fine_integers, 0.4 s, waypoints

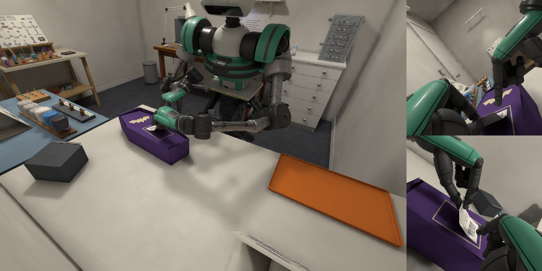R 455 -50 859, 33 -6 -94, 93 -16 33, 71, tips 15 -12 123, 15 103 125, 6 44 74, -10 41 66, -21 39 59. L 542 -5 888, 4 -64 -77, -1 77 -64, 0, tips 15 -42 124, 17 -51 125, 6 -45 63, -10 -43 56, -22 -42 51. Base. Camera 917 463 1272, -66 -47 -59, -59 80 3
45491,-4975,85896,21892,18455,3175,7057,1488,-1239,12293,1523,10254,12474,605,4382,7407,-989,4053,6585,-2106,3922,5949,54248,-476,88850,-297,29263,-10552,0,1535,-4192,12427,1704,-5146,12543,640,-4462,6273,-1013,-4271,5606,-2179,-4188,5129,0,0,0

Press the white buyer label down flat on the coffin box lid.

47013,-4925,85136,21814,18513,3177,7057,1487,-1261,12350,1522,10505,12392,606,4387,7388,-1021,4051,6516,-2057,3944,5867,54339,-346,88167,-270,29323,-10257,0,1907,-5805,11820,1976,-3452,11794,640,-4463,6263,-1047,-4224,5560,-2138,-4186,5127,-4,-8,-7
